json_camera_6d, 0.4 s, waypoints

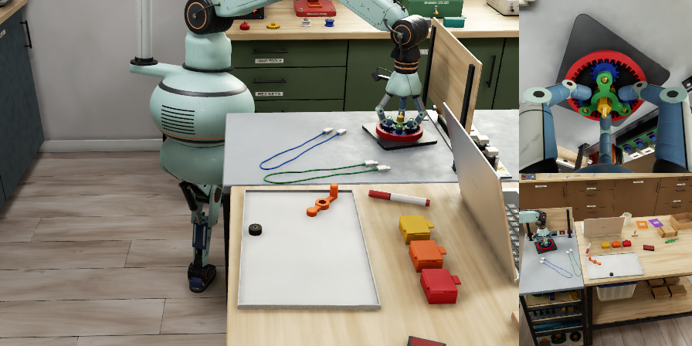R 381 -133 1703, 1 89 46, 97 -13 23, 43, tips 0 -30 132, 25 14 132, -25 14 132. Base. Camera 1621, 0 -88 -48
{"arm": {"position": [0.381, -0.133, 1.703], "rotation": [-0.262, -0.443, 0.857, 0.965, -0.129, 0.228], "gripper": 0.043, "thumb": [0.000, -0.030, 0.132], "index": [0.025, 0.014, 0.132], "middle": [-0.025, 0.014, 0.132]}, "base": [0.000, 0.000, 0.000]}

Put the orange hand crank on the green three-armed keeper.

{"arm": {"position": [0.379, -0.157, 1.691], "rotation": [-0.262, -0.459, 0.849, 0.965, -0.126, 0.230], "gripper": 0.046, "thumb": [0.000, -0.030, 0.132], "index": [0.027, 0.015, 0.133], "middle": [-0.026, 0.015, 0.132]}, "base": [0.000, 0.000, 0.000]}
